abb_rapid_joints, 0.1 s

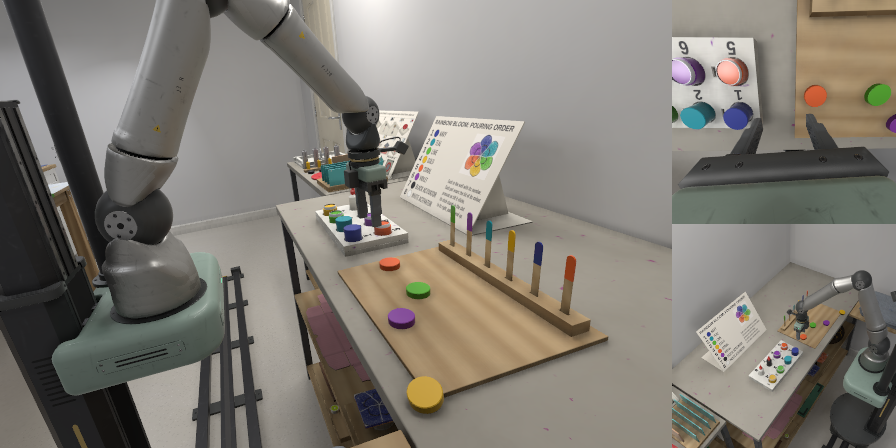R joints 13 23 27 114 -14 45 18, 486 72 109, 0 1 -100, 6 -100 -1, 62. Torso joints 493. Base. Camera 208 -686 383, 24 91 -33, 95 -29 -11
MoveAbsJ [13.2,23.5,26.7,114.4,-14.1,45.4,17.8], vmax, fine, tool0;
g_MoveTo 62.3;
Set_torso [493.3];
Set_base [0.0,0.0,0.0];

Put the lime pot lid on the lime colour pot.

MoveAbsJ [18.3,24.3,25.0,115.0,-14.3,43.8,11.5], vmax, fine, tool0;
Set_base [0.0,0.1,0.0];
